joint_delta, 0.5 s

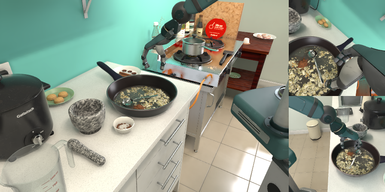R joints -51 15 112 22 8, 374 421 169, -12 -2 -99, 71 70 -10, 55, tips 15 12 124, 24 82 125, 6 82 125. Torso joints 676. Camera -420 647 530, 83 -19 -53, -23 -97 0

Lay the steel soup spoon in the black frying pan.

R496415549474420501t500501500i500499500m500500500
